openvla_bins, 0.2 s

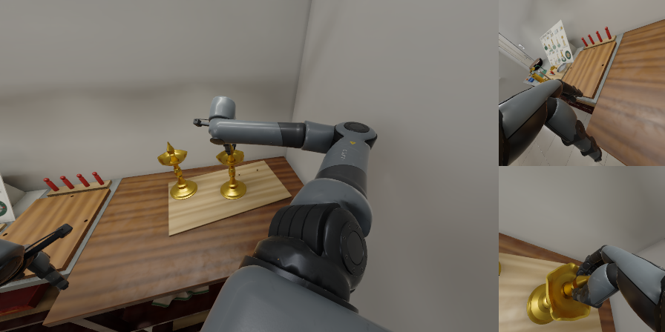R -81 -71 693, 0 79 61, 14 -60 79, 22, tips 17 27 123, 25 66 124, 6 65 125, -14 43 56. L -496 265 413, 0 79 61, 91 26 -33, 96, tips 17 13 122, 29 -106 123, 6 -107 125, -18 -107 121. Base. Head -65 38. Camera 621, 0 -79 -61

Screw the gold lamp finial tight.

128 128 128 128 179 166 23 127 118 130 129 134 130 128 133 131 128 128 128 128 128 128 128 128 128 255 128 128 128 128 128 128 128 128 128 128 128 128 128 128 128 128 128
